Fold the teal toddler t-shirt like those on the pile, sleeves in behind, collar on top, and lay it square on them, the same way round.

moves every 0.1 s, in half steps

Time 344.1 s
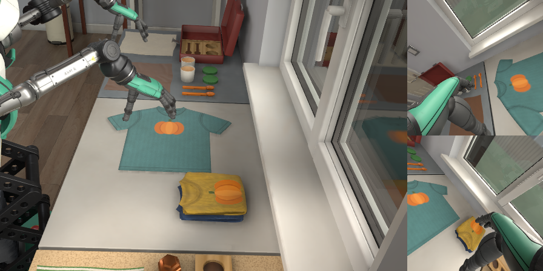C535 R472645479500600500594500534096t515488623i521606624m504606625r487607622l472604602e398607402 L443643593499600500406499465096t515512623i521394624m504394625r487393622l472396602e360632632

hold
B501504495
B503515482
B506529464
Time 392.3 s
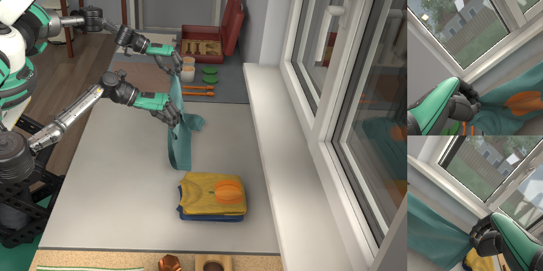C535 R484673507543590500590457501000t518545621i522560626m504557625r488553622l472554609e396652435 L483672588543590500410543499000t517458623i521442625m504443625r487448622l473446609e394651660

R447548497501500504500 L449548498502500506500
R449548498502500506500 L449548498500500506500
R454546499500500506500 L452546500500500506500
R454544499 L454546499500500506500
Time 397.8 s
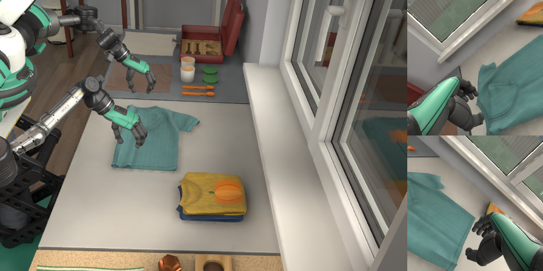C535 R455688506504600500600496501039t515520624i521574625m504574625r488575622l472576609e389651430 L454688587504600500400504499039t514480624i521426625m504426625r487425622l472424609e389651663

R537470499 L537470499
R514488498500500500500
hold
hold
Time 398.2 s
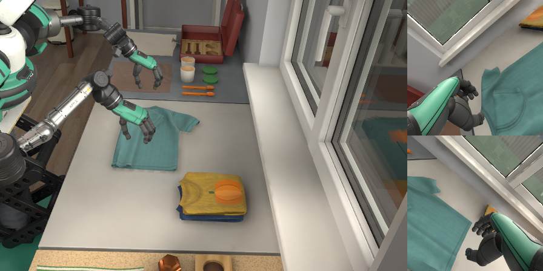C535 R460684506503600500600497501040t515519624i521574625m504574625r488575622l472576609e392651432 L459685587503600500400503499040t514480624i521426625m504426625r487425622l472424609e392650661

hold
hold
hold
L500502500
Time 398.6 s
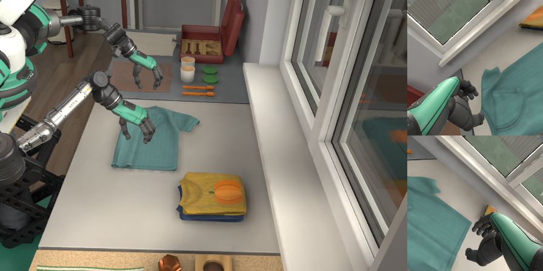C535 R460684506503600500600497501040t515519624i521574625m504574625r488575622l472576609e392651432 L459685587504600500400504499040t514480624i521426625m504426625r487425622l472424609e392651661

hold
hold
hold
R523508501t500501500i500499500r500499500 L538506487501504502500i500501500r500501500
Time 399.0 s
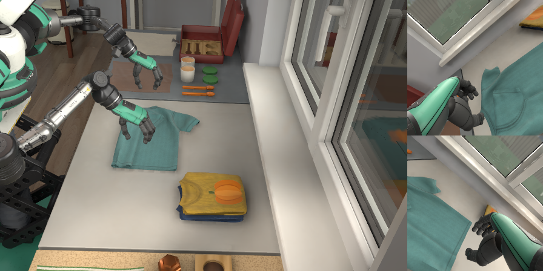C535 R460684506504600500600496501040t515519624i521574625m504574625r488575622l472576609e392651432 L459685587504600500400504499040t514480624i521426625m504426625r487425622l472424609e392651661

R544516501501500502500i500498500m500499500r500498500l500499500 L576510475501506502500i500500501l500501500e547504461
R558522499t500505499 L599516468501508502500t501496500i500502500m500501500e558506449
R556522500501500502500t500502500i500498500r500498500l500498500 L596516471500508500500t501499500r500501500e552504451
R550522500t500503500 L586518474500508500500t501496500i500503499m500502500
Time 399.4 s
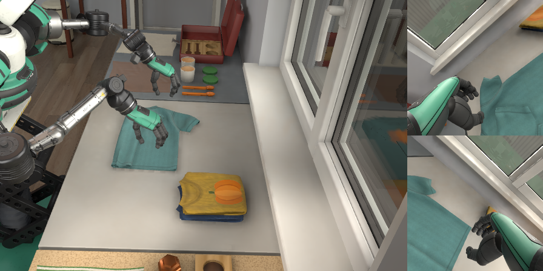C535 R471689506502600500600498501035t515523624i521572625m504573625r488573622l472575609e396653436 L478689580501600500400501504036t515478624i521427625m504427625r487426622l472424609e402652652

R546518501500500500500t500506499i500497499m500499500r500499500 L580514476500508500500t500501500i500501500m499500500r500502500l500501500
R542518500500500500500t499500500i500499500m500500501r500499500 L573514478500508500500t500497500i500502500m500501500
R540520501501500502500t500504499i500497500m500499500r500499500l500498500 L567518480500508500500t500501500i500501500m500501500l500502500
R535520500t500497501i500500501m500498500r500499500 L558518485500508500500t500497500l500501500
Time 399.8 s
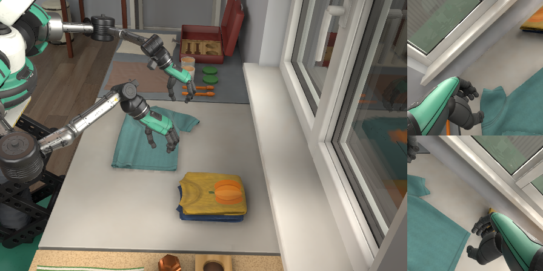C535 R480692506500600500600500502030t515526624i521570625m504572625r488572622l472573609e400655439 L492692576500600500400500510034t515477624i521429625m504428625r487428622l472426609e409653643

R530520502t500501500m500499500r500499500e513500515 L550518487500508500500t500501500m500501500r500501500
R525520501500500500500t500506499i500498499m500498499 L543518489
R523518501t500499500i500499500m500501500 L537520491499504498500t500501500l500501500
R521522500m500499500 L533524492
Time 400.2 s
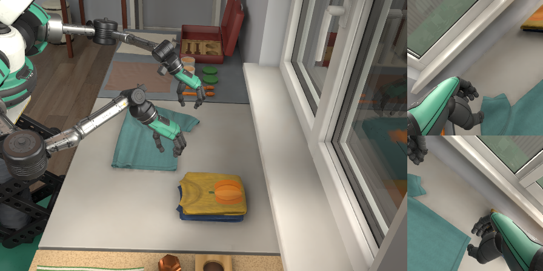C535 R485696506500600500600500502028t515527624i521569625m504571625r488571622l472573609e402655442 L500696574499600500401499514034t515477624i521429625m504429625r487429622l472426609e413654636

R521522500t500496501m500499501r500499500 L532522495499502498500t500501500i500499500
R519522501 L530520495499502498500t500496500i500502500m500501500
R517520501 L524522497t500499500i500501500
R513518500m500499500 L517522495500502500500t500497500i500502500
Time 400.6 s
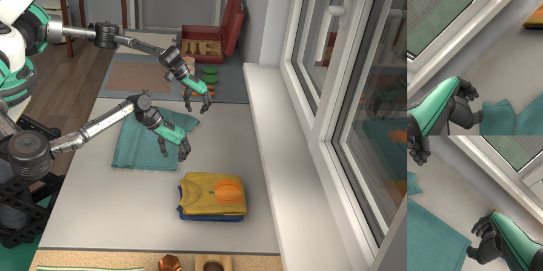C535 R489701506500600500600500502030t515524624i521569626m504570626r488570622l472573609e404657444 L506701573500600500401500515031t515476624i521430625m504430625r487429622l472427609e415656631

R509518502 L512522498502502499500t500501500i500499500
R504512501 L506514498
hold
hold
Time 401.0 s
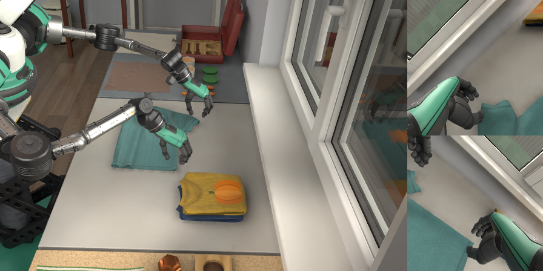C535 R490703506500600500600500502030t515524624i521569626m504569626r488570622l472573609e404658445 L507703572500600500401500516032t515476624i521429625m504430625r487429622l472427609e416657629

hold
hold
R499508498499500502500 L496508499498498501500
R497514497t500499500i500501500m500501500r500501500 L489518499498494501500
R498518499499500502500 L487522498501492502500
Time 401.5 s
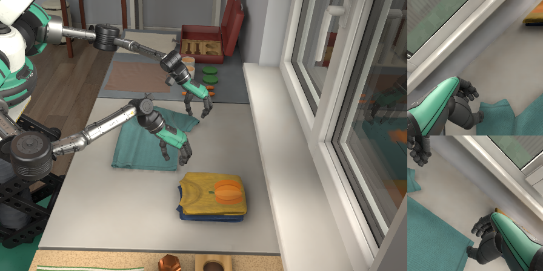C535 R489705506499600500600501502030t515524624i521569626m504569626r488570622l472573609e404659445 L506705572500600500401500514032t515476624i521429625m504430625r487429622l472427609e415658630

R498516499501500502500 L489520497501492502500
R498516499501500504500 L490518495501492502500
R498516499 L493518498501492502500e501500498
R498514501 L496516499
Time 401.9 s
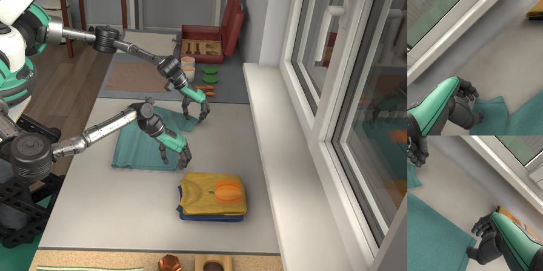C535 R489708505497600500600503501032t515523624i521570626m504570626r488571622l472573609e404660446 L504709572498600500400498508032t515476624i521429625m504430625r487429622l472427609e415659629

R498512501 L498514501500498500500
R498512501 L498514501
R500512500 L500512500
R500510500 L500510500
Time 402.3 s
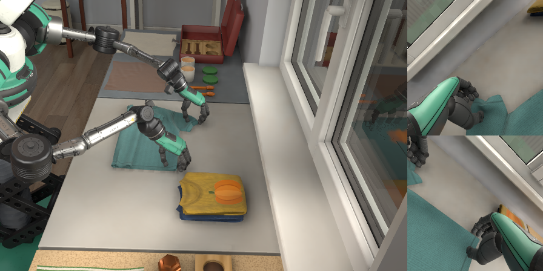C535 R489711505497600500600503502032t515523624i521570626m504570626r488571622l472573609e404661446 L504712572498600500400498508032t515476624i521429625m504430625r487429622l472427609e415660629

R500508500 L498508499
R498506501
hold
R498506501499500502500 L500504500t500502501
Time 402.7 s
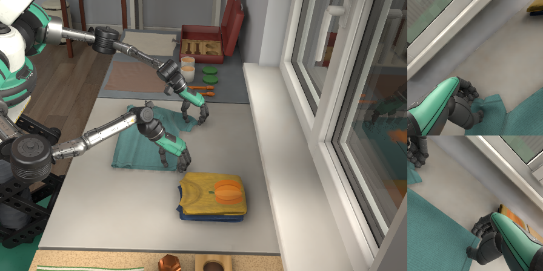C535 R489711505498600500600502502032t515523624i521570625m504570626r488571622l472573609e404661446 L503712572498600500400498508031t515476624i521429625m504430625r487429622l472427609e415660629

hold
hold
R498506499t500502500i500498500m500499500r500495500l501495500 L498504501t501500500r500504500l500504500
R496506499t501507499i500496499m500498499r500494500l501494500 L496504501t501493499i500503500m500502500r500506500l500506500
